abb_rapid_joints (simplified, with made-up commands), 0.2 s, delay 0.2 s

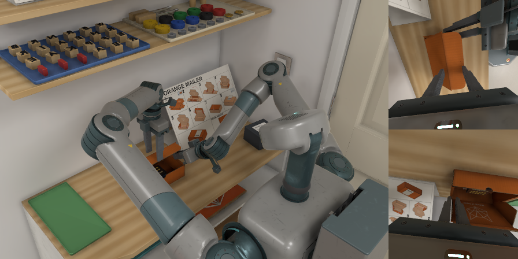R joints 110 31 -126 132 -148 78 120, 646 -149 98, 80 -2 -60, 3 100 1, 13. L joints 114 6 -111 77 118 -79 -28, 647 -31 170, 0 0 -100, -100 1 0, 56. Torso joints 580. Base. Camera -249 641 1055, 59 -58 -57, -69 -72 2
T_ROB_R: MoveAbsJ [110.0,30.6,-126.0,131.7,-147.7,77.9,119.7], v10, fine, tool0;
T_ROB_R: g_MoveTo 13.1;
T_ROB_L: MoveAbsJ [114.3,6.3,-111.4,76.9,118.2,-78.8,-27.6], v10, fine, tool0;
T_ROB_L: g_MoveTo 56.4;
Set_torso [580.2];
Set_base [0.0,0.0,0.0];

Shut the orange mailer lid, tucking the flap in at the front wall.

T_ROB_R: MoveAbsJ [111.5,31.3,-125.1,135.1,-146.3,80.0,120.1], v80, fine, tool0;
T_ROB_R: g_MoveTo 12.9;
T_ROB_L: MoveAbsJ [113.8,6.2,-111.6,77.2,117.5,-78.3,-27.5], v10, fine, tool0;
